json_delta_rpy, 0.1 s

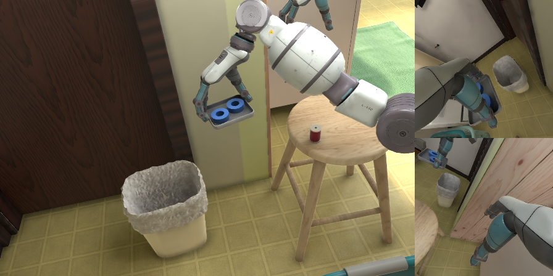R 596 -266 662, 0 0 -100, 100 0 0, 119, tips 21 -14 152, 30 130 154, 6 130 155. L 849 69 623, -9 17 -98, -90 -44 1, 119, tips 21 12 152, 30 -127 154, 6 -126 154. Camera 731 880 1281, 16 -71 -69, -99 -9 -14

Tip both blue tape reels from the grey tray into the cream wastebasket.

{"right": {"position": {"x": 0.0, "y": 0.1, "z": 0.0}}, "left": {"position": {"x": 23.0, "y": 2.0, "z": 2.0}, "rotation": {"roll": -1.9, "pitch": -1.2, "yaw": 0.9}, "grip": 0.87}}
